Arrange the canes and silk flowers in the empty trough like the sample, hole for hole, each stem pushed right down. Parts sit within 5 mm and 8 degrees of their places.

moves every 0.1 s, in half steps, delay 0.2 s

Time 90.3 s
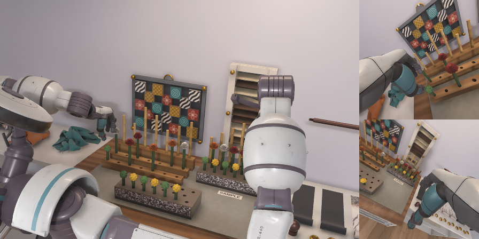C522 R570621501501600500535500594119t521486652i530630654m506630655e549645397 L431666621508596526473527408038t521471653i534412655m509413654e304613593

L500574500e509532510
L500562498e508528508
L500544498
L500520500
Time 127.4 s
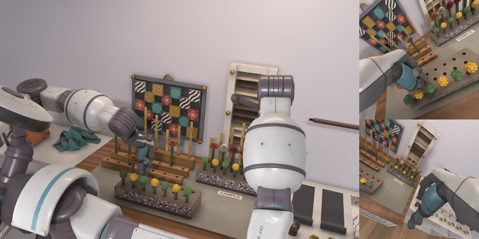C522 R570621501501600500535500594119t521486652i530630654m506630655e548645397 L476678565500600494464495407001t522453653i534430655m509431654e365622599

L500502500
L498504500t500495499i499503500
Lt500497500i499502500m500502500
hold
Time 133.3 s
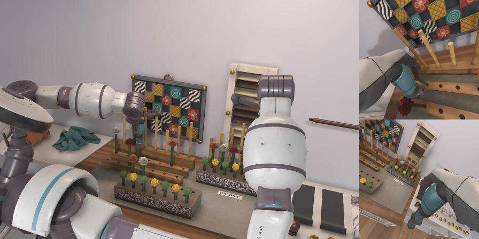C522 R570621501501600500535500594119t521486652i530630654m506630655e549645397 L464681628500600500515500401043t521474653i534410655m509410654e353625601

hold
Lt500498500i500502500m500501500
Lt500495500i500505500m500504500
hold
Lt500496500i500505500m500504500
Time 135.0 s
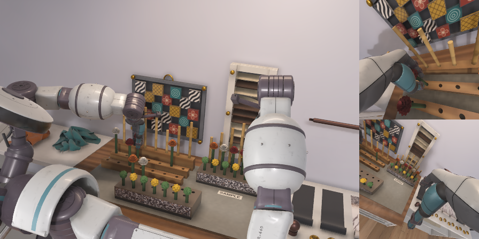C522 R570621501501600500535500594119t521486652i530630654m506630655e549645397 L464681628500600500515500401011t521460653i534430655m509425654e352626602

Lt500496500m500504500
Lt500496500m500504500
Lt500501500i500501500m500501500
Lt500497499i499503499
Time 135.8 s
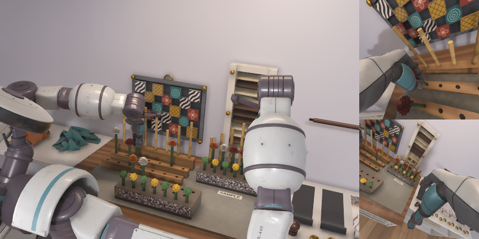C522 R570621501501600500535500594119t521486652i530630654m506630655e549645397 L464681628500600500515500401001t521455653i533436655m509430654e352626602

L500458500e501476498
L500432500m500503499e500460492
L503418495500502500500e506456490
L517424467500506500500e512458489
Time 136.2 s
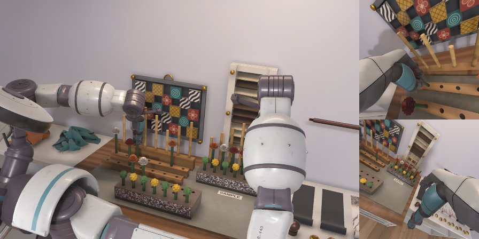C522 R570621501501600500535500594119t521486652i530630654m506630655e549645397 L464676628500600500515500401000t522454653i534437654m509430654e352624601

L533444432500510500500
L542470405500518502500
L548484395499524502500
L547492391498528500500t500495499e535490491
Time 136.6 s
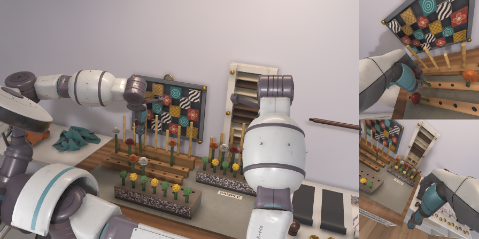C522 R570621501501600500535500594119t521486652i530630654m506630655e548645397 L468662619501600500510500401000t522454652i534437654m509430654e355615599

L545494390498530499500m500504499e531486490
L542496388498530499500t500494498i499502499
L540500389498530500500t500493498m500504498
L538504387498530500500i499503499m499505498
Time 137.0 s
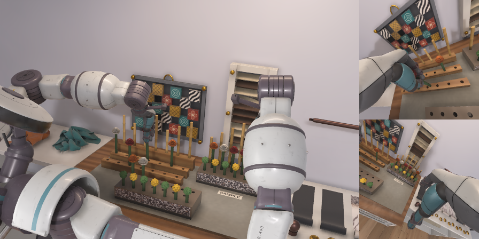C522 R570621501500600500535500594119t521486652i530630654m506630655e549645397 L478660597500600500490500400000t522453653i534437654m509430654e362613597

L536504388498528500500e542494487
L527506394498524500500e540490486
L518506405498518500500t499494498m500504498e536492487
L505508429498510499500t499495499i500501500
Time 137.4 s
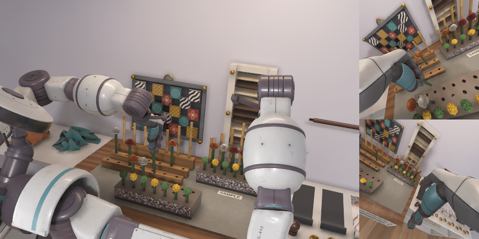C522 R570621501501600500535500594119t521486652i530630654m506630655e549645397 L485661574500600500470500405000t522453652i533438654m508431654e370612595

L499506455498504499500t499496499m500503499
L497504480t499495499
Lm500503498
Lm500504498
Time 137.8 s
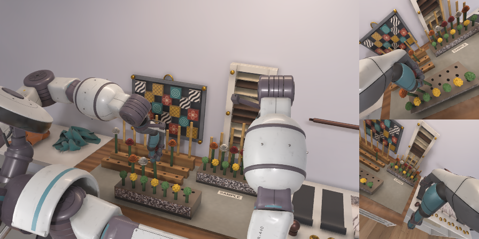C522 R570621501501600500535500594119t521486652i530630654m506630655e549645397 L487662561500600499464499407000t522453653i534438654m509431654e376611593

L500500500i499502499
hold
Lt499494498
hold
hold
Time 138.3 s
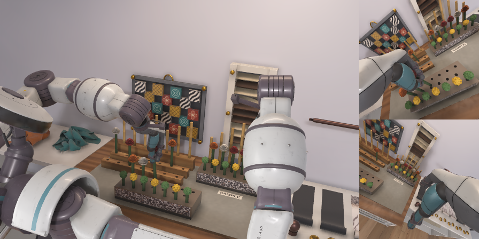C522 R570621501501600500535500594119t521486652i530630654m506630655e549645397 L487662561500600499464499407000t522453653i533438654m509431654e376612593

L498506500503500503500
L496512499504500507500
L496516499504500507500
L498516499503500505500m500505498
L498516500t499494498
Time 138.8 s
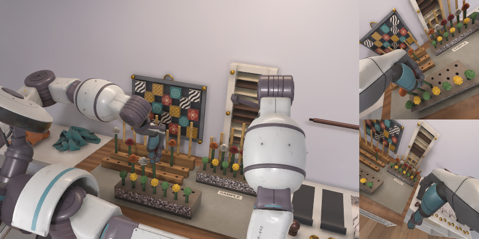C522 R570621501501600500535500594119t521486652i530630654m506630655e549645397 L486664561498600500464499407000t522453653i533437654m509430654e377611593

L498516500
L498518500
L500522500
L504528499501500504500
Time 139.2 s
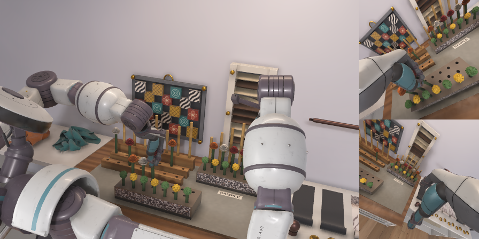C522 R570621501501600500535500594119t521486652i530630654m506630655e549645397 L486667561495600502464500407000t522453653i533438654m509431654e378612593

L505534497501500506500e517506496
L507538496503500505500e517506496
L505538497503500503500e517510496
L503530497
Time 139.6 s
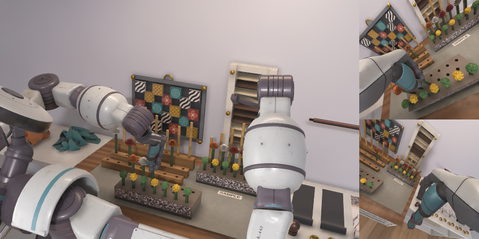C522 R570621501501600500535500594119t521486652i530630654m506630655e548645397 L486672561493600502464499407000t522453653i533438654m509430654e380615593

L502518500
L500510500
hold
hold
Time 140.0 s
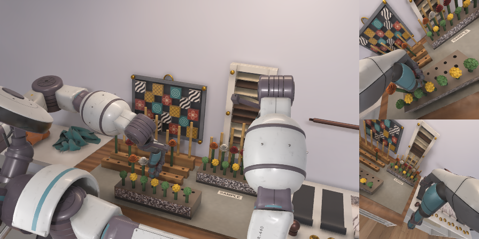C522 R570621501501600500535500594119t521486652i530630654m506630655e549645397 L487678560492600503464500407000t522453653i533438654m509431654e382617592

hold
Lt499495498i500501500m500504498
Lt500498499m500501499
Lt500501500i500499500m500499500
hold
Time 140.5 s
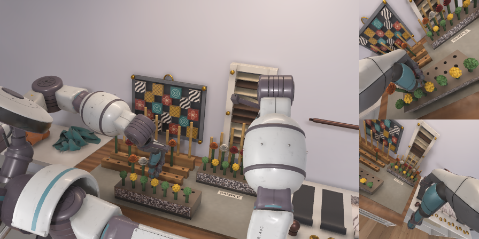C522 R570621501501600500535500594119t521486652i530630654m506630655e549645397 L487679560492600503464500407000t521453653i533438654m509431654e382617592

Lt500501500i500498500m500499500
Lt500501500i500498500m500499500
Lt500503500i500496500m500497500
Lt500507500i500487501m500492500
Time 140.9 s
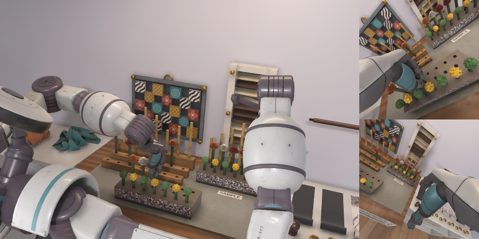C522 R570621501501600500535500594119t521486652i530630654m506630655e549645397 L487679560492600503464500407001t521454653i533437654m509429654e382617592

Lt500510500i500483500m500488500
Lt500512500i500483500m500488500
Lt500512500i500487500m500489500
Lt500511501i500490501m500491501
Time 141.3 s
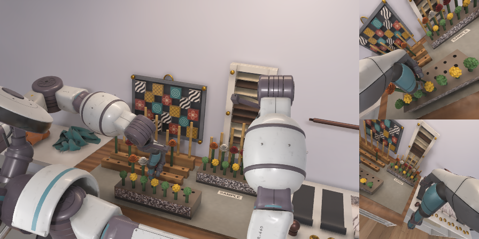C522 R570621501501600500535500594119t521486652i530630654m506630655e549645397 L487679560492600503464500407016t521461653i533426654m509422654e382617592

Lm500495501
Lt501506500
L500500500t501504500
hold
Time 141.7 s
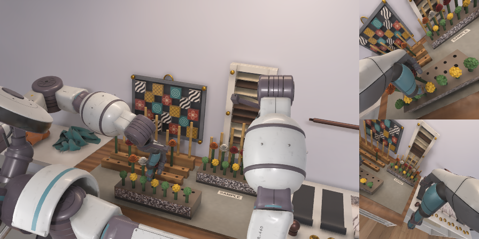C522 R570621501501600500535500594119t521486652i530630654m506630655e549645397 L487679560492600503464500407042t521473653i533411655m509410655e382617592

L500498500
L500482500
L500464500
L500442500t500499500e496464491
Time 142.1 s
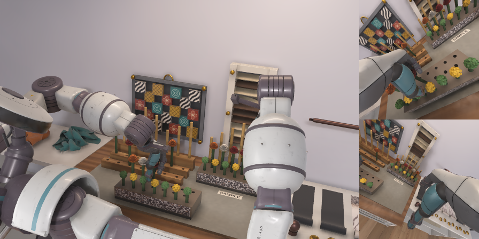C522 R570621501501600500535500594119t521486652i530630654m506630655e549645397 L487679560492600503464500407046t521477653i533411655m509409655e382617592

L499428502500500502500t500498500e488436484
L493420514t500497500e473418482
L483426529500500500500t500498500e459438492
L466446556499500496500e436472510
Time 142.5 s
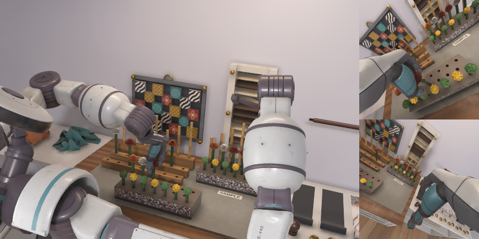C522 R570621501501600500535500594119t521486652i530630654m506630655e549645397 L487668560492600503464500407045t521476653i533411655m509409655e381610591

L454466580e418498525
L446482596497500497500e408512529
L446486596497500495500e408518527
L447490594499500494500e407518523
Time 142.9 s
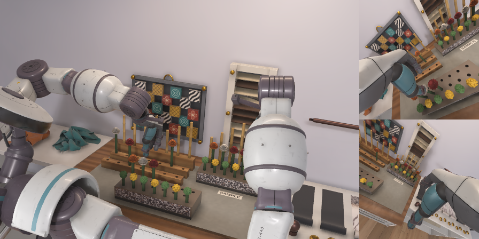C522 R570621501500600500535500594119t521486652i530630654m506630655e548645397 L481657570493600503464501407044t522474653i533411655m509409655e369602592

L447490592499500494500e410524520
L447494592499500494500e417544523
L447498592499500494500e418542518
L451500584499500494500
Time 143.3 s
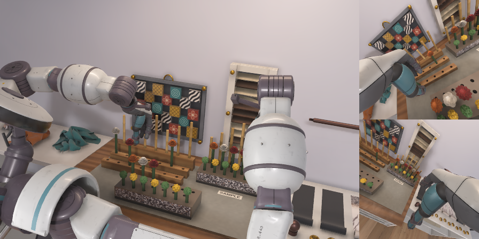C522 R570621501500600500535500594119t521486652i530630654m506630655e548645397 L470654590496600502464500407044t522474653i533411655m509409655e351606596

L458502572
L471504550
L483506531
L493506514
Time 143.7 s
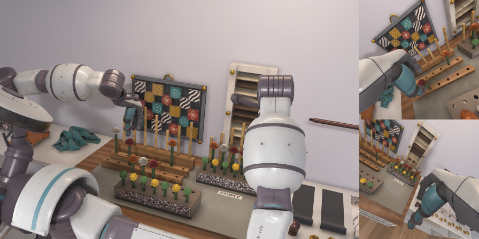C522 R570621501501600500535500594119t521486652i530630654m506630655e548645397 L460654607500600500464500407044t522474653i533411655m509409655e336613599

hold
hold
hold
L498520500
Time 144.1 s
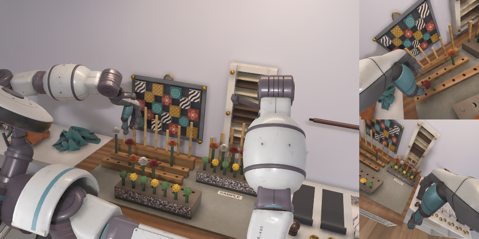C522 R570621501500600500535500594119t521486652i530630654m506630655e548645397 L457655611500600500464500407044t522474653i533411655m509409655e333615600

L498544500e495520505
L498572500e496530507
L500584500e492536508
Re500502502 L498590500e496544509
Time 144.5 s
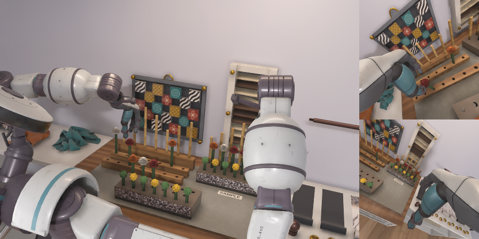C522 R570621501501600500535500594119t521486652i530630654m506630655e548645397 L457660611500600500464500407044t522474653i533411655m509409655e333617600

L500578502e496540507
L500558500e495528505
Re500502500 L499542496
L500520498
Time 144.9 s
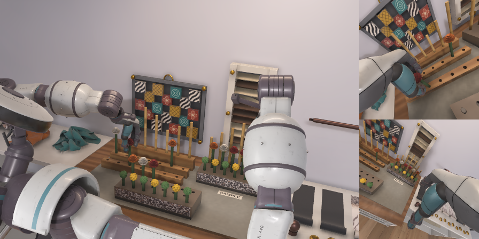C522 R570621501500600500535500594119t521486652i530630654m506630655e548645397 L457677611500600500464500407044t522474653i533411655m509409655e332624602

hold
hold
hold
hold
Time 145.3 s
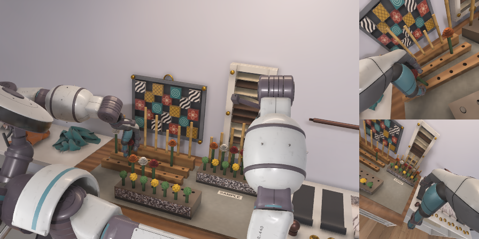C522 R570621501500600500535500594119t521486652i530630654m506630655e548645397 L457681611500600500464500407044t522474653i533411655m509409655e332628602

hold
Lt500496500i500504500m500504500
Lt500495500i500506500m500506500
Lt500495500
L500500500t500496500i500506500m500506500
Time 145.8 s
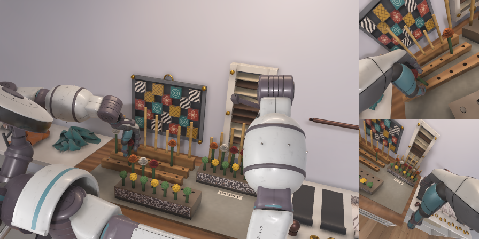C522 R570621501501600500535500594119t521486652i530630654m506630655e548645397 L457681611500600500464500407042t522474653i533411655m509410655e332627602

Lt500496500i500506500m500506500
Lt500496500i500506500m500506500
Lt499496500i500506500m500506500
Lt499496500i500506500m500506500
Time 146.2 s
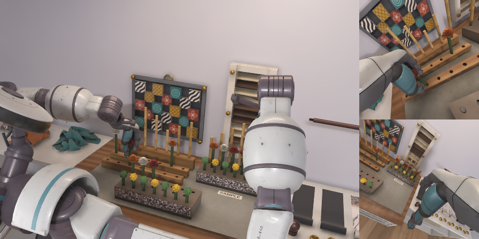C522 R570621501501600500535500594119t521486652i530630654m506630655e548645397 L457681611500600500464500407029t522468653i533419655m509418655e332628602

Lt500495500i500506500m500506500
Lt500495500i500506500m500506500
Lt500495500i500506500m500506500
Lt500495500i500506500m500506500
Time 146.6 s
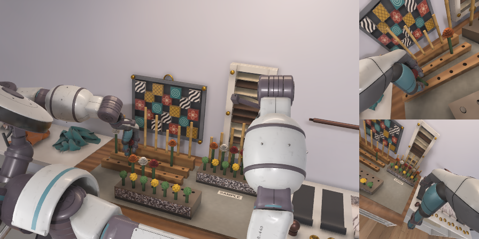C522 R570621501501600500535500594119t521486652i530630654m506630655e548645397 L457681611500600500464500407016t521463653i533427655m509425655e332628602

Lt500495500i500506500m500506500
Lt500495500i500504499m500505499
Lt500498500m500502499
Lt500495498i499503498m500503498
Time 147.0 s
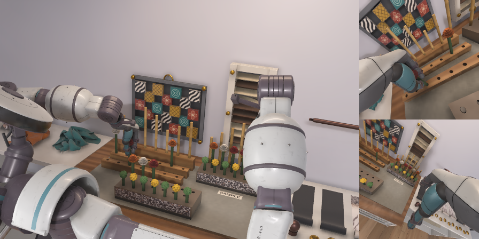C522 R570621501501600500535500594119t521486652i530630654m506630655e548645397 L457681611500600500464500407004t522457653i534433655m509432655e332628602

Lt501492497i499504498m500504497
Lt501491497m499505497
L500490500i499504499m499505497
L500470500
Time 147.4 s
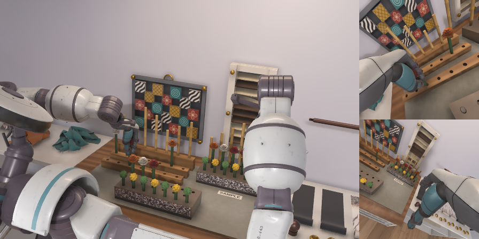C522 R570621501501600500535500594119t521486652i530630654m506630655e548645397 L457681611500600501464501407001t522456653i533435654m509433655e332628602

Re500500500 L500444500m500505498e499468494
L500422500i499504499e498458492
L518418489e518452491
L548434469e552460493
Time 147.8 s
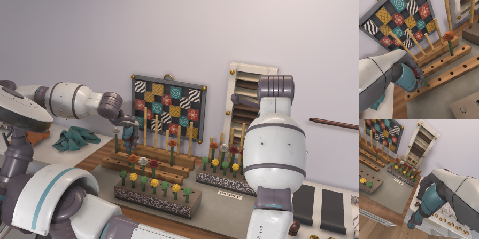C522 R570621501501600500535500594119t521486652i530630654m506630655e548645397 L457676611500600500464500407000t522454653i533436654m509434654e332625602

L576456450e585468493
L591476436e601476491
L595488427e604476486
L592494421500500500500e605480482
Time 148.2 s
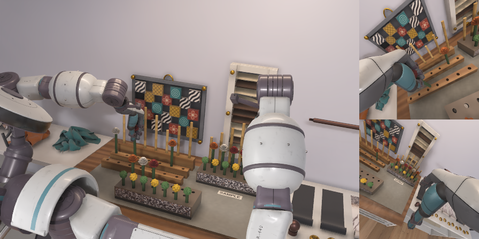C522 R570620501501600500535500594119t521486652i530630654m506630655e548645397 L465662606500600500464500407000t522455653i533436655m509434654e341616600

L584496417e602484479
L579500412e597486476
L571502406e596490472
L562504400498500500500e589490469
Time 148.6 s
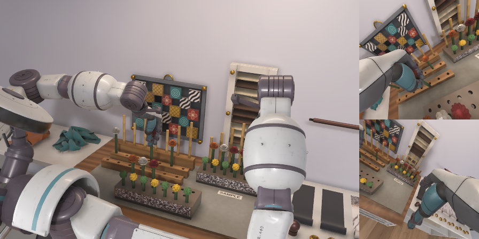C522 R570621501501600500535500594119t521486652i530630654m506630655e549645397 L484660590500600500464500407000t522455653i533436655m509434654e363612597

L545506398e573490471
L525506401
L506508416
L496504441
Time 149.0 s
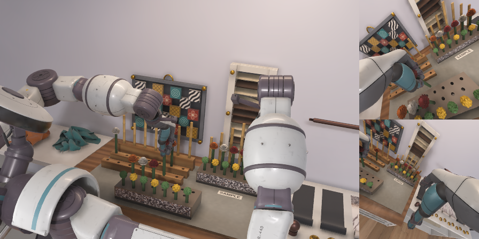C522 R570621501501600500535500594119t521486652i530630654m506630655e548645397 L497661570499600499464499407000t522455653i533436655m509434654e381610591

L492504467
L495502487
hold
hold
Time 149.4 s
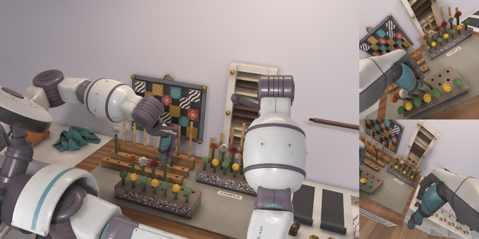C522 R570621501501600500535500594119t521486652i530630654m506630655e548645397 L497662557500600500464500407000t522455653i533436655m509434654e386610589

hold
hold
L497512503
L495522505
L497524503e499506502
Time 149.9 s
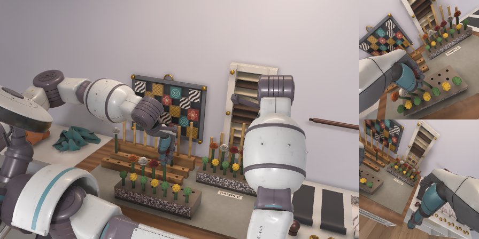C522 R570621501501600500535500594119t521486652i530630654m506630655e548645397 L497662557500600499464499407000t522455653i533436655m509434654e386610589

L499520502
L500520500
L500522500
L502528500500500502500
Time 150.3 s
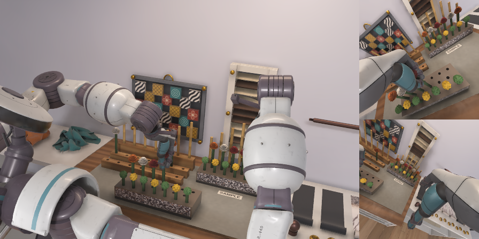C522 R570621501501600500535500594119t521486652i530630654m506630655e548645397 L496667557499600499464499407000t522455653i533436655m509434654e386611589

L504534499
L504538499500500502500
L502538500500500502500
L500530500e504510501
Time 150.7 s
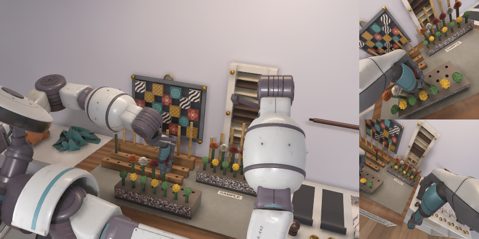C522 R570621501501600500535500594119t521486652i530630654m506630655e548645397 L497673557499600499464499407000t522455653i533436655m509434654e387614590

L500520500e502502500
hold
hold
hold
